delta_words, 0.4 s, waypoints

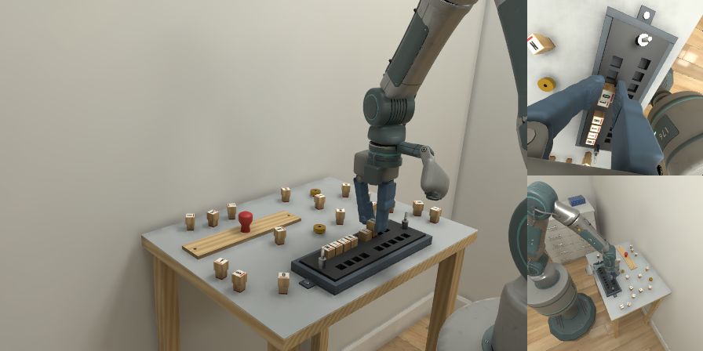R 249 442 946, 2 100 -3, 68 -3 -73, 19. Camera 494, 1 34 94, 100 -2 0

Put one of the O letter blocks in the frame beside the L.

R down 9 close 19
